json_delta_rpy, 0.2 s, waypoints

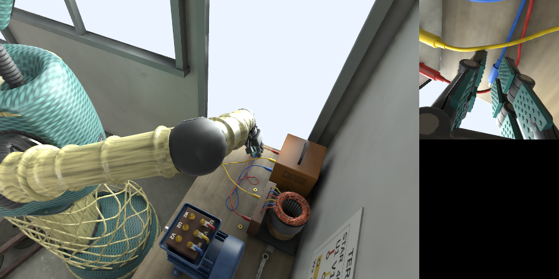R 792 135 823, 37 8 -93, -85 44 -30, 18. Camera 582 -552 1709, 0 64 -76, 100 2 2

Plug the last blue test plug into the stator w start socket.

{"arm": {"position": {"x": -5.0, "y": -5.8, "z": -3.2}, "rotation": {"roll": -1.3, "pitch": 0.5, "yaw": -0.5}}}
